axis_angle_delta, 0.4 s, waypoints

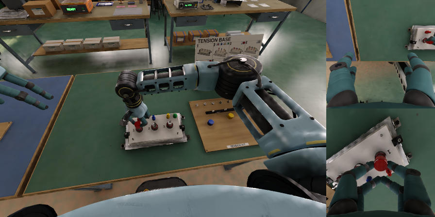R 406 64 95, 0 0 -100, 49 87 0, 20, tips 19 -18 130, 19 19 131, -19 6 126, -19 -5 126. L 378 362 310, 0 0 -100, 0 -100 0, 112, tips 19 66 131, 19 -66 131, -19 -66 131, -19 66 131. Base. Camera 126 -7 569, 57 -8 -82, -13 -99 0

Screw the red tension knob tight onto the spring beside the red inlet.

right position: -1.1 -0.9 0.1; rotation: 0.00 0.00 -1.00 43.9; gripper: 0.5; thumb: 0.0 1.0 -0.3; index: 0.0 -1.9 -0.6; middle: 0.0 -0.4 -0.1; ring: 0.0 0.4 -0.1
left position: 0.0 0.0 0.0; rotation: 0.99 0.11 0.08 0.1
base: 0.0 0.0 0.0
